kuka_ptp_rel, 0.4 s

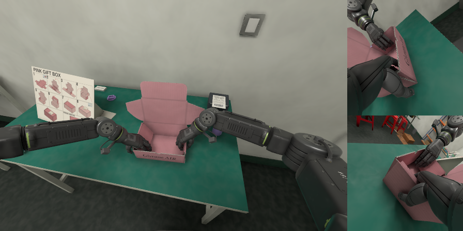R joints 63 34 -82 89 94 -59 -52, 481 -55 38, 1 -5 -100, -13 99 -5, 6, tips 19 35 102, 22 56 105, 4 52 102, -12 47 97, -31 61 95. L joints 81 54 -109 103 105 -39 -48, 453 169 38, -1 6 -100, -12 99 6, 71, tips 10 -11 105, 18 -91 104, 4 -99 104, -11 -91 101, -24 -88 86. Torso joints 730. Base. Camera 135 1 602, 70 0 -71, 0 -100 0

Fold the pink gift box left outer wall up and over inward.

R: GRIP(0.0)
L: GRIP(66.5)
L: SET_thumb({thumb_x 0.4, thumb_y -1.4, thumb_z -0.2})
L: SET_middle({middle_x -0.6, middle_y 3.3, middle_z 0.5})
L: SET_ring({ring_x 1.0, ring_y -2.6, ring_z -0.5})
